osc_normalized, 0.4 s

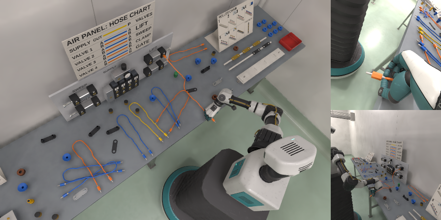R 264 -405 850, -10 2 -100, 26 96 0, 2, tips 18 30 107, 20 50 108, 7 43 74, -10 40 66, -21 39 60. Base. Camera 332 395 2301, 14 -41 -90, -84 -53 11

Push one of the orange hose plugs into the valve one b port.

[0.000, 0.000, 0.000, 0.000, 0.000, 0.000, 1.00, 0.007, 0.045, -0.016, 0.004, -0.023, -0.022, 0.001, 0.000, -0.025, 0.001, 0.000, -0.020, 0.003, 0.003, -0.019, 0.000, 0.000, 0.000]
